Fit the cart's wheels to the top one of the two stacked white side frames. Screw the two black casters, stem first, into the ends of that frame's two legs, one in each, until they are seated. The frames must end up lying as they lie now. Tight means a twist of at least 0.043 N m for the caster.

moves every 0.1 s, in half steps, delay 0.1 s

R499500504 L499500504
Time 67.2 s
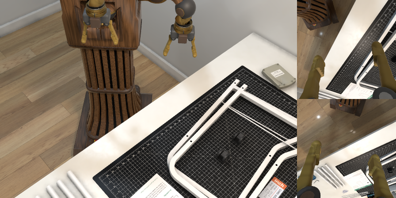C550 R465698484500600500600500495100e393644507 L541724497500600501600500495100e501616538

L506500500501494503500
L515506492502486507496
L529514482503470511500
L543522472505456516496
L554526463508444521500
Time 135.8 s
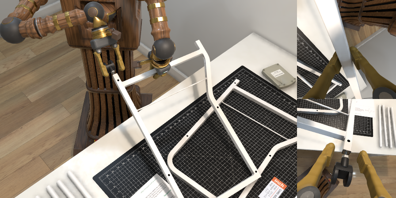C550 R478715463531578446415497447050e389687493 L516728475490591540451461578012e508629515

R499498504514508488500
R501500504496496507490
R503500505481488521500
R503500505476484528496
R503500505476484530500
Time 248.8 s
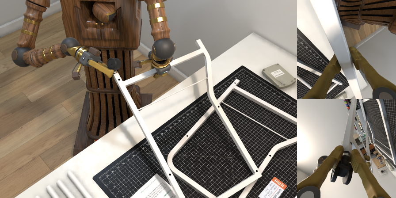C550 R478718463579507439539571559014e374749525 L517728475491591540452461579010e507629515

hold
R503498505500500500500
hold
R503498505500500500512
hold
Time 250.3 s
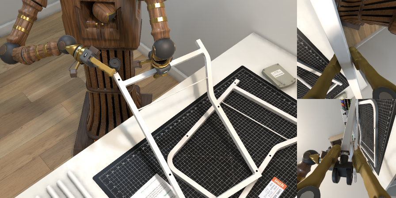C550 R478718462583522449506588547026e365731513 L516728475491591540452461578010e508629515

R499492502443450597500
R499492502443450597500e539334452
R503492505443450599500
R504494506443450599500
R506494508443452597500
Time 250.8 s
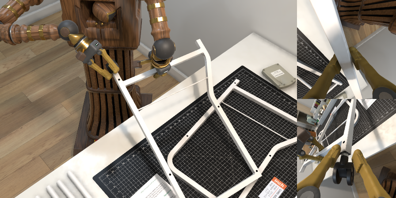C550 R478716462568561460432573496026e367690499 L516728475491591540452461578010e508628515

R506494508443452597500
R506494508445454592500
R503496505463468564500
R501498504481484532500
hold
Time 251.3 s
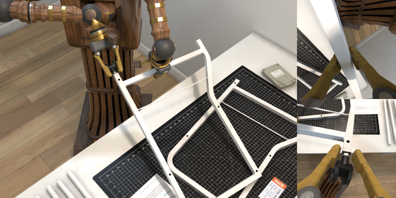C550 R480716462534578448414504450026e386665497 L517728475491591540452461579010e508628515

hold
hold
hold
R499496504510518463493e462554494
R495494503522536427500
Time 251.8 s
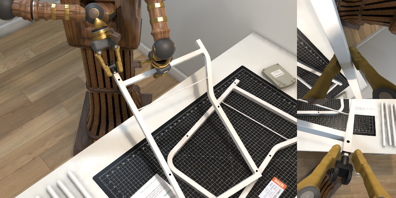C550 R480716462532578447414499448027e388664497 L516728475491591540452461578010e508628515

R491498501537550405500
R491498501547550406500
R495502503553546408500
R497504503551542414488
R497504503536530440500
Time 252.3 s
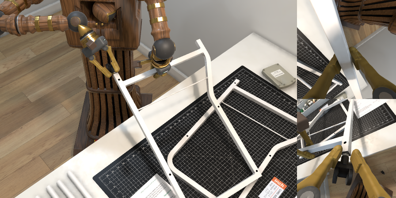C550 R478715462560563451423562486020e371684498 L517728475491591540452461578010e508629515

R498502506518516470500
hold
R502500507502502494500
R500500506514510477500
R500502506527522456500e488582517
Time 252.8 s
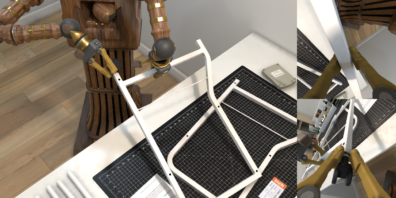C550 R478716462570553451443582508013e365697501 L517728475491591540452461579010e508629515

R500504506536530440500
R500504506538532435500
R502504507538534435500
R503504509540534435500
R505504510541532433500
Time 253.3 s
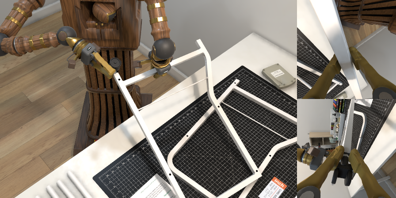C550 R477717462577535447484592537012e364717507 L517728475491591540452461579010e508629515

R505502510537530436500e552636567
R504500508525522456500e548602553
hold
hold
hold
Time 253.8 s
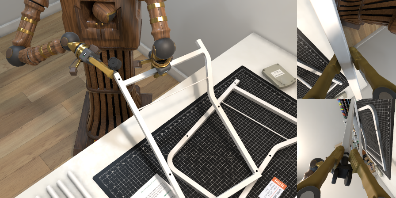C550 R477718462576518437528578556012e372742519 L517728475491591540452461579010e508629515

hold
R504496506500498500510
R504496506500498500509
hold
R501500503
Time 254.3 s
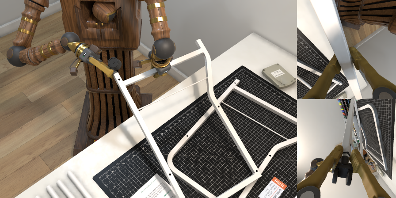C550 R477718463576518438528577557021e372742518 L517728475491591540452461578010e508629515

hold
hold
hold
hold
hold
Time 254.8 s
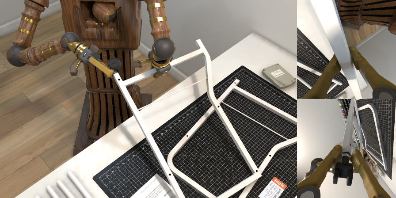C550 R477718462576518438528577557021e372742518 L516728475491591540452461578010e508629515

R503498505
hold
R504498506
hold
hold
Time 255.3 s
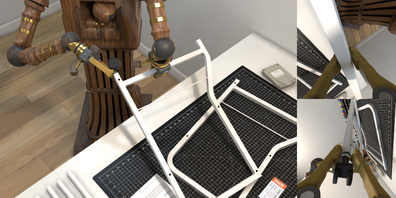C550 R477718462576518438528577557021e372742518 L516728475491591540452461578010e508629515

R501500504
hold
R501498504488492517500
R501496503471478545500
R500492500456464572500
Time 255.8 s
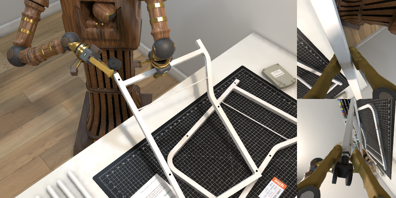C550 R478718463576519438526579556021e372741518 L516728475491591540452461578010e508629515

R500492500450456585500
R499490502448454590500e482334433
R501492503448454590500e505344445
R501492503457462574487
R503494505475478544500
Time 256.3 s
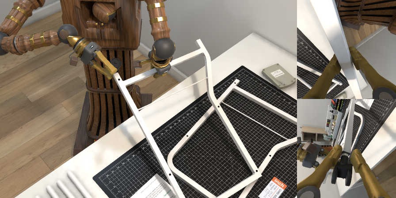C550 R478716462574545450459589520021e365708503 L517728475491591540452461578010e508629515

hold
hold
R500500506508504488500
R499502508520516464500
R499504508532526445500
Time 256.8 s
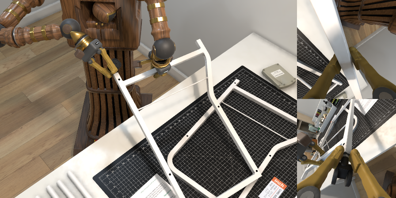C550 R478716461569553451442581507013e367699500 L517728475491591540452461579010e508629515

R499504508538532435500
R499504508541534433500
R501504509541534433500
R501504509541534433500
R503504509541534431500
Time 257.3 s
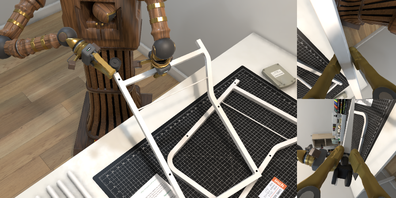C550 R477717462577533446489591539013e365722508 L517728475491591540452461578010e508629515

R503502509533528443500
R502500507519516466500
hold
hold
hold
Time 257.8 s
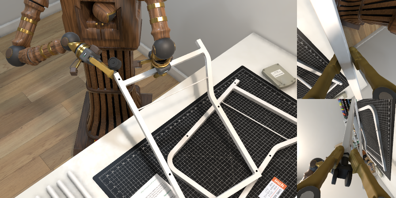C550 R477718462576518437528578556012e371741518 L517728475491591540452461578010e508629515

R502498507
R502498507500500500510
R502498507500500500508
hold
hold
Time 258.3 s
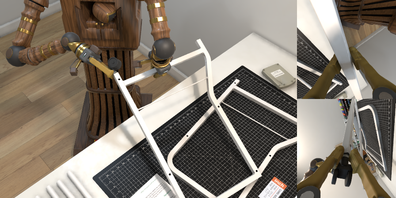C550 R477718462576518437528578556012e371741518 L517728475491591540452461578010e508629515

hold
hold
hold
hold
hold
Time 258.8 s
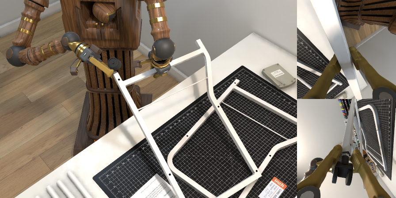C550 R477718462576518437528578556021e372741518 L516728475491591540452461578010e508629515

hold
hold
hold
hold
R507500504508502475497e525544533
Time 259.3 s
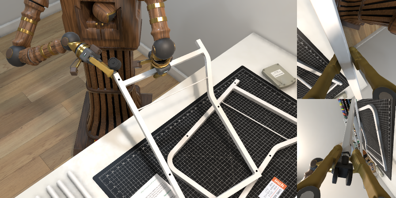C550 R477718462576518437528578556021e372741518 L516728475491591540452461578010e508629515

R509500505517506455500e549578564
R510502503516506457500
R506500500
R504500499502502492500
hold
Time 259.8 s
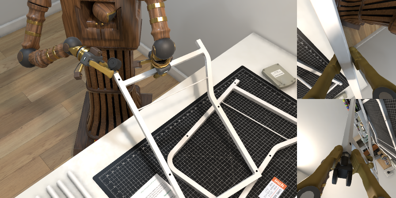C550 R479718462577506436545565561018e378753528 L517728475491591540452461578010e508629515

R504500501
hold
hold
R501498504481486532503
R498496506466472558500
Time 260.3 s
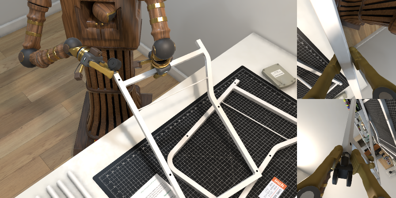C550 R479718462576506436546565561018e379753528 L517728475491591540452461578010e508629515

R499496504468474555500
R500496500484486530488
R503498503
R505498504499498502500
hold
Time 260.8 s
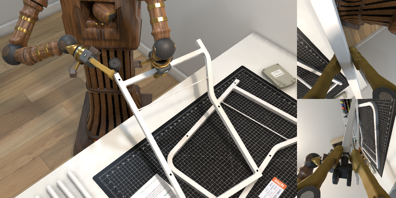C550 R478718462581518444518583552015e369738517 L517728475491591540452461578010e508629515

R504500506503500497500
R506500506512510481500
R506500508523520461500
R508502509532526445500
R508500509534528440500e605610593
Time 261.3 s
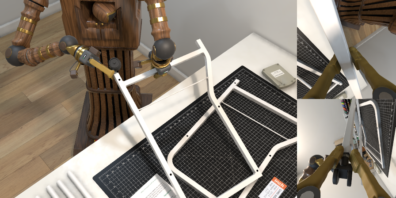C550 R478718462579514441529578556014e372744520 L517728475491591540452461578010e508629515

R508500507536528440500e626602606
R506500506533528443500e642584613
R504500506523520461500e607548579
hold
R503498503504504495492
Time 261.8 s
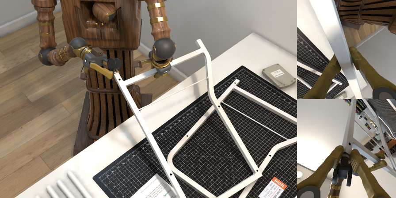C550 R479719462568499427567542561013e397765545 L517728475491591540452461578010e508629515

hold
hold
R504496506500500500504
hold
R503496503
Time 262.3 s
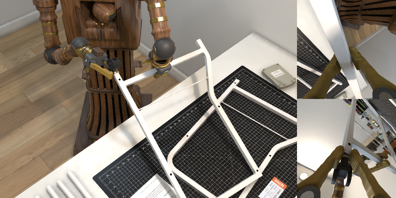C550 R479719462567499425569539561012e400766547 L517728475491591540452461578010e508629515

hold
hold
R503498505498500499510
R503498505498500499507
hold
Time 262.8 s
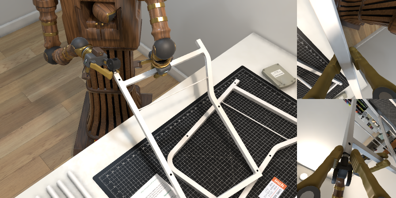C550 R479718462567498425569539561022e400766547 L517728475491591540452461578010e508629515

hold
R503494505491490516500
R502492507471474543500
R498490506456462570500
R497492501448456584500
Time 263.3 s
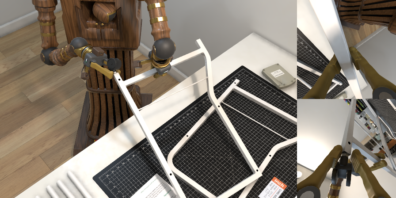C550 R479718463571500429561549562020e394764541 L517728475491591540452461578010e508629515

R497494501458464572490
R499496502476478543490
R501498503491490516490
R503498505499496504491
hold
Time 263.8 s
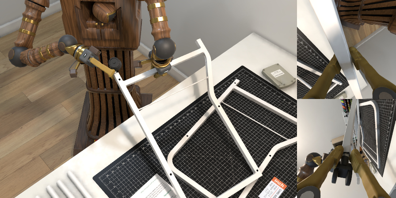C550 R478717462581517444518583552015e373743520 L517728475491591540452461578010e508629515

R504498506
R504498506508504488500
R506500506519514468490
R506500508529524450500
R508500509536530440500
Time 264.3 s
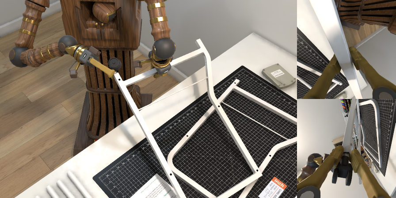C550 R478717462581515443524580555014e374746522 L517728475491591540452461578010e508629515

R508500509537530438500
R508500509537530436500
R506500506529524449510
R504500506519516468506
hold
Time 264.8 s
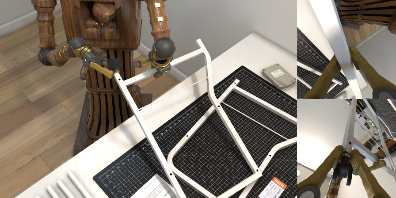C550 R479718463569498428566543562020e397765544 L517728475491591540452461578010e508629515

hold
hold
hold
hold
hold
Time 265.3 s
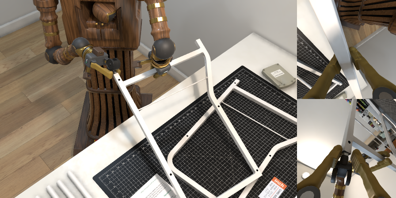C550 R479718463566497425570537561020e401766548 L516728475491591540452461578010e507629515

hold
R496498505481484532500
R492498504463468564500
R489498501449456586500
R490498497451458587490
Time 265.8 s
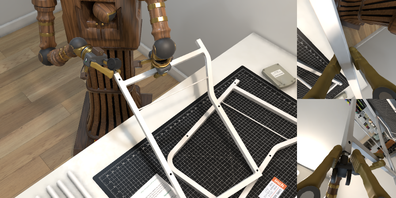C550 R479718463573501431558554562021e391762539 L517728476491591540452461578010e508629515

R494498498465470562490
R496498501483484532488
R499500504495494509500
hold
R501498504500500500500
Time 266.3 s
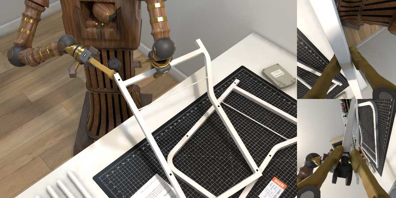C550 R478718462581518445517583553014e372743519 L516728475491591540452461578010e508629515

hold
hold
R501500504501502496500
R500502506513510479500
R502502507524520459500
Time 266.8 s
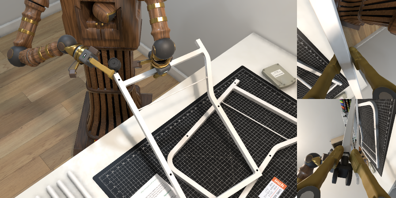C550 R478718462581518444518583553014e372743519 L516728475491591540452461578010e508629515

R506502508532526445492
R506500508536530442500
R506500508536530440500
R504498508534528442510
R504498508524520459507
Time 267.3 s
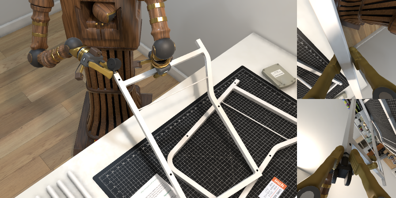C550 R478718462573503432556555562012e388761537 L517728475491591540452461578010e508629515

R503498505
R501500503504504495500
hold
R501498504
hold
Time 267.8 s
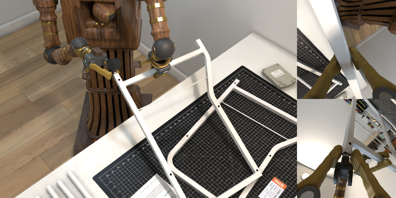C550 R478719462566498425570537561020e400766547 L516728475491591540452461578010e508629515

hold
hold
R502496507479484531500
R502496507461466563500
R497496501447456586500
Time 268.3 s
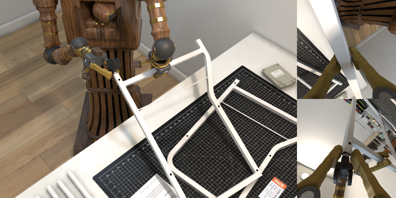C550 R479718463568499427567542562020e397765545 L517728475491591540452461578010e508629515

R494496498449456586489
R496498499466470560500
R497498501484484530500
hold
hold
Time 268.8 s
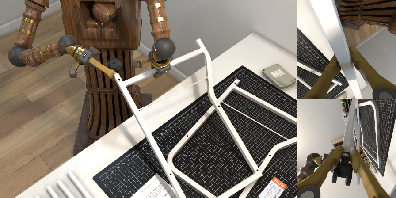C550 R478718462581518444518583553014e372743520 L517728475491591540452461578010e508629515

hold
R501500504500500500500
hold
R503500505501502496500
R503500505512510481500
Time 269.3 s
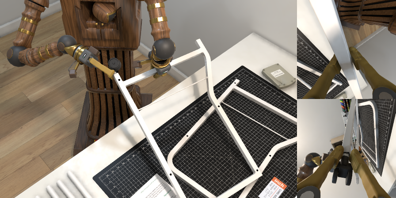C550 R478718462581518445518583553014e372743519 L516728475491591540452461578010e508629515

R504500508524520459500
R506502508532528445500
R506502508536530440500
R506500508536530440500
R504500508533528443510
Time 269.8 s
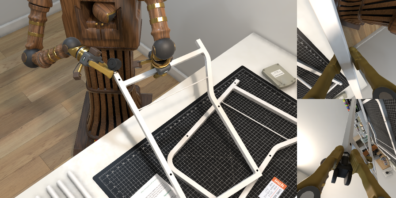C550 R478718462576505435548563561014e384757532 L517728475491591540452461578010e508629515

R504500506523520461507
R503500505512510481500
hold
hold
hold
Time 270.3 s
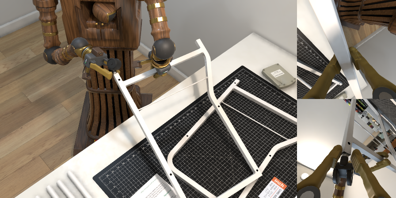C550 R479719463567498426569538561021e400766547 L516728475491591540452461578010e508629515

hold
hold
R497496503490492532500
R492496504478484567500
R489494501466474586500
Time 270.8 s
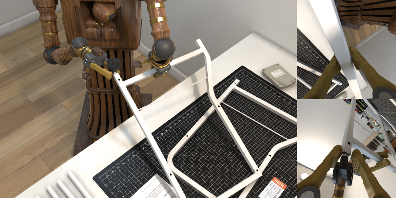C550 R479719463568500426567541562021e398765545 L517728475491591540452461578010e508629515

R490494499458468585500
R494492500455462582500
R498492499453460579500
R498492499453460579500
R500492500455462574500
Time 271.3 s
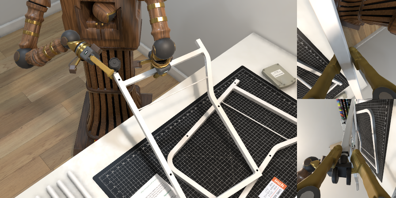C550 R477718462575525439511586550021e376744518 L516728475491591540452461578010e508629515

R499494502468472553500
R502498501485486527488
R501500503
hold
hold
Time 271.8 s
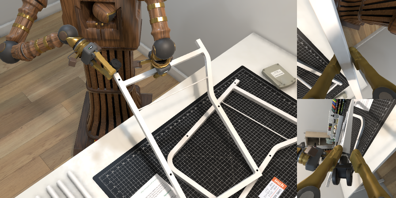C550 R477717461574540446472592529016e370727508 L517728475491591540452461578010e508629515

R504500508503500497500
R504500508512508481500
R503502509523518461497
R503504509532526447500
R506504513534528442500
